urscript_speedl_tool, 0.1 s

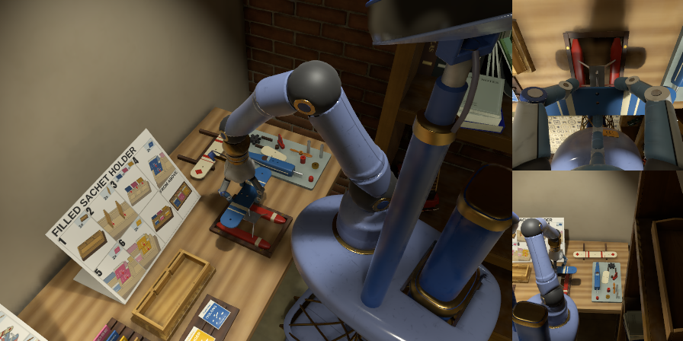R -81 922 754, 2 100 -1, 87 -1 50, 67, tips 0 -39 146, 34 16 146, -41 24 147. Base. Camera 1075, -3 74 67, 100 5 0

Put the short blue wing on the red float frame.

speedl(in_tool([-0.003, -0.005, 0.014, 0.00, 0.00, 0.00]), a=5)
rq_move(162)
set_thumb([0.000, 0.000, 0.000])
set_index([-0.004, 0.010, -0.001])
set_middle([0.000, 0.000, 0.000])
set_base([0.000, 0.000, 0.00])
